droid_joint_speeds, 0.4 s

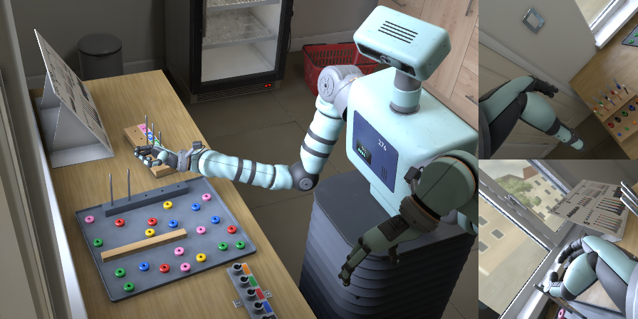R joints 21 -3 26 97 25 -10 68, 609 -357 147, 93 35 14, 35 -94 0, 10, tips 14 23 90, 15 55 91, 5 37 62. L joints 5 104 45 111 134 -108 66, 404 390 426, 0 0 -100, -100 0 0, 81, tips 13 10 103, 18 -89 104, 3 -90 105. Torso joints 208. Base. Camera 889 870 1137, -34 -71 -62, -92 39 6

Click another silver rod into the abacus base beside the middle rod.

[0.10, -0.01, -0.04, -0.26, -0.08, 0.22, -0.09, 0.87, 0.000, 0.000, 0.000, 0.000, 0.000, 0.000, 0.000, 0.000, 0.000, 0.00, 0.00, 0.00, 0.00, 0.00, 0.00, 0.00, 0.00, 0.000, 0.000, 0.000, 0.000, 0.000, 0.000, 0.000, 0.000, 0.000, 0.000, 0.000, 0.000, 0.000]
